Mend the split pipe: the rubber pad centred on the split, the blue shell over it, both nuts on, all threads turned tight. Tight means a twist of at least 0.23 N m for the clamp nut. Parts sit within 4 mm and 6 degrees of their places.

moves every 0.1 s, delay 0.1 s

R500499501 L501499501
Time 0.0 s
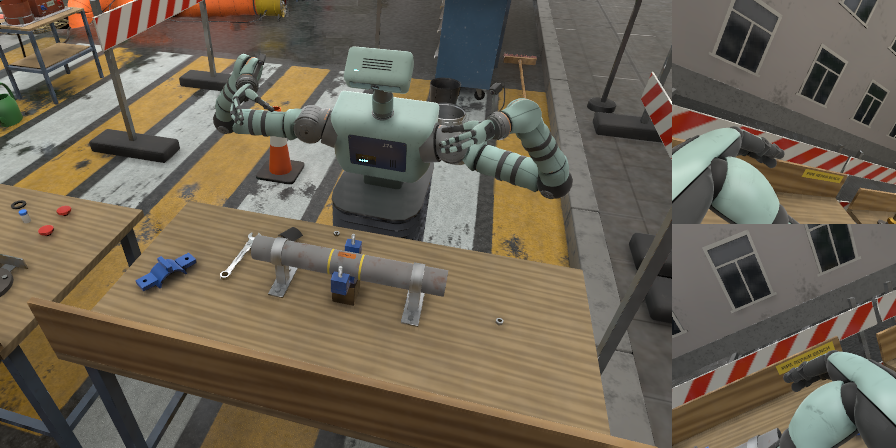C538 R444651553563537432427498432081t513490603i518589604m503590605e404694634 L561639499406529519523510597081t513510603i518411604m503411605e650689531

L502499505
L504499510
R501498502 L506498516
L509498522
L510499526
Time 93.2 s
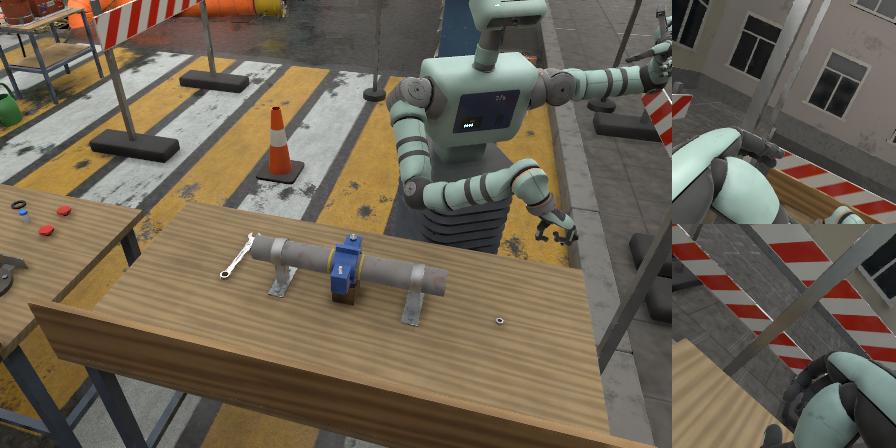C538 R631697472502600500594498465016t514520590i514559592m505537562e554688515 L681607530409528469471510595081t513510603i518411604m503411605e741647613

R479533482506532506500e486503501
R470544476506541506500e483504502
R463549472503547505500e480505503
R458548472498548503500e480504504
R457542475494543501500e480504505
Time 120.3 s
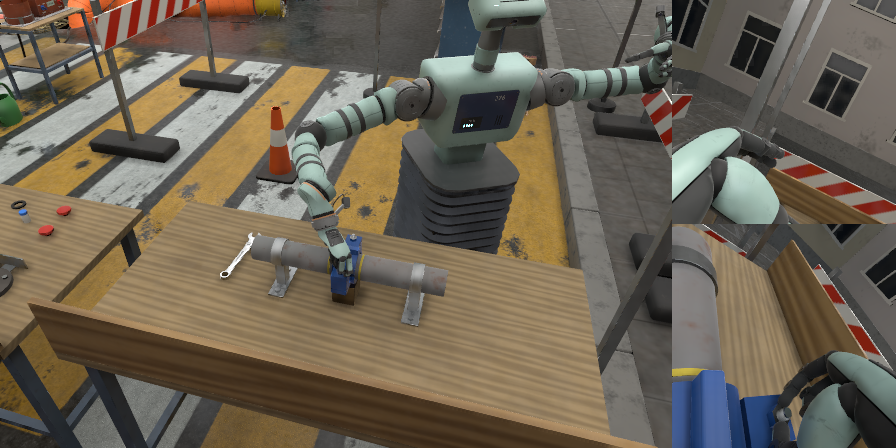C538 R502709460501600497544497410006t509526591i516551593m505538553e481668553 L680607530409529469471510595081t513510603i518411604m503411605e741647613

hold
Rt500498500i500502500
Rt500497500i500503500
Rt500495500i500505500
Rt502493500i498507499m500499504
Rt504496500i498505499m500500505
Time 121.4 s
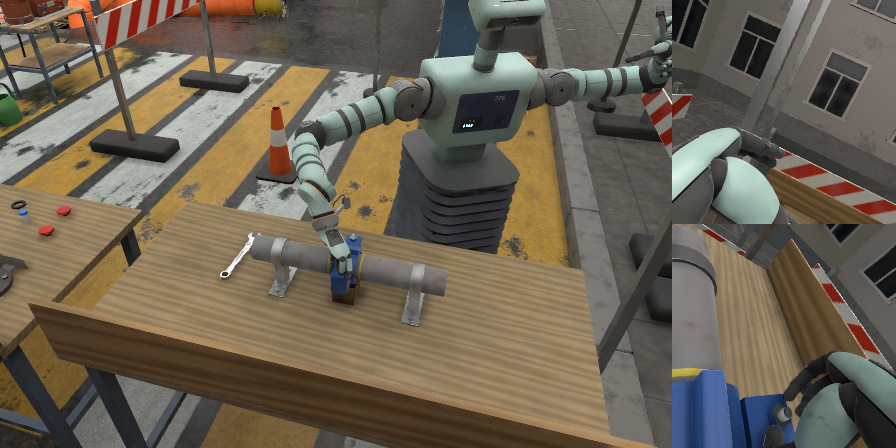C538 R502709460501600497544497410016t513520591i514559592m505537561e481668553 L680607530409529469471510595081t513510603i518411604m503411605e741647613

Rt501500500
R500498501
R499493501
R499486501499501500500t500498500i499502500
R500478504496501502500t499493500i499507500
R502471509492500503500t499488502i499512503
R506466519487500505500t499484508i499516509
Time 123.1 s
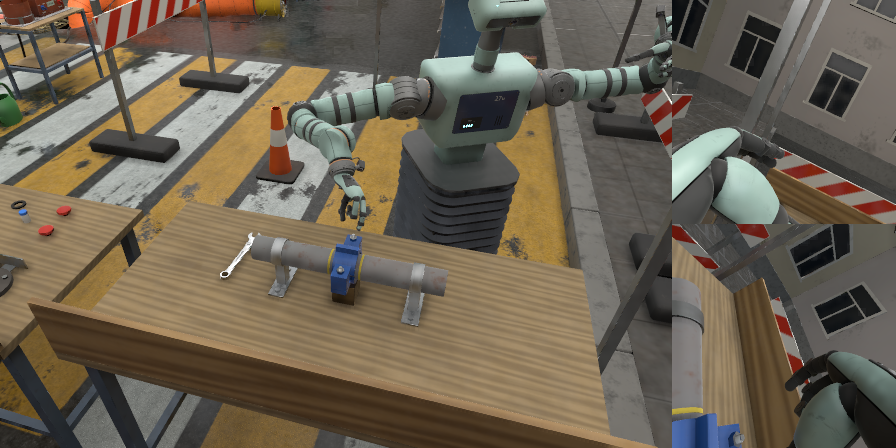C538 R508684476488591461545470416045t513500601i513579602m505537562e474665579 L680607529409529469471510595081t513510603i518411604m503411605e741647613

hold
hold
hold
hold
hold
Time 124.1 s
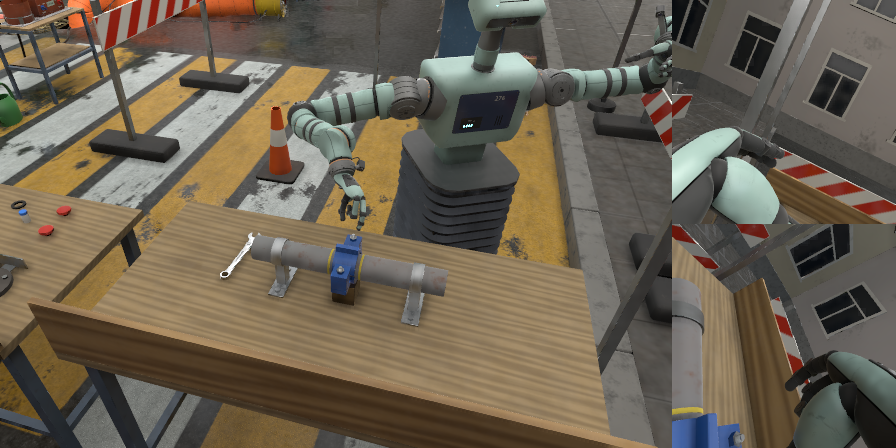C538 R508684476488591461545470416045t513500601i513579602m505537562e474665579 L680607530409529469471510595081t513510603i518411604m503411605e741647613

done
